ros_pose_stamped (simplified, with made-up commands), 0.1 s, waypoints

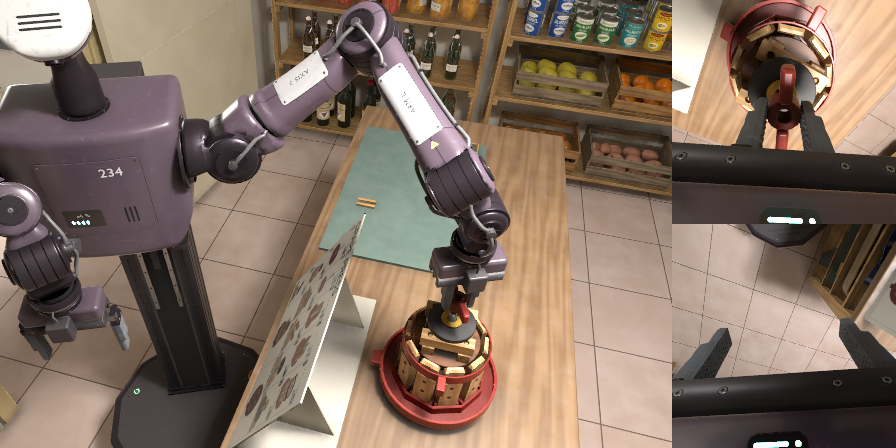R 330 -41 1094, -1 0 -100, 0 100 0, 110. L 342 580 1108, -1 1 -100, 0 100 1, 31. Base. Camera 882 264 1856, -71 13 -70, 16 99 2
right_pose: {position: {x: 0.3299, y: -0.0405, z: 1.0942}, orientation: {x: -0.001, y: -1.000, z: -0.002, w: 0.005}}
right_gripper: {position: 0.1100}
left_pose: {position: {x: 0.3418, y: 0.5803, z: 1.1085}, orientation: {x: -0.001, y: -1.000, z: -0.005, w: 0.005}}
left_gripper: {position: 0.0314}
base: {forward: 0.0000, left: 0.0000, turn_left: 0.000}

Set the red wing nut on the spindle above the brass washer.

right_pose: {position: {x: 0.3219, y: -0.0374, z: 1.0968}, orientation: {x: 0.000, y: -1.000, z: 0.000, w: 0.000}}
left_pose: {position: {x: 0.3336, y: 0.5839, z: 1.1100}, orientation: {x: 0.006, y: -1.000, z: 0.000, w: 0.000}}
left_gripper: {position: 0.0000}
base: {forward: 0.0055, left: -0.0040, turn_left: -0.015}
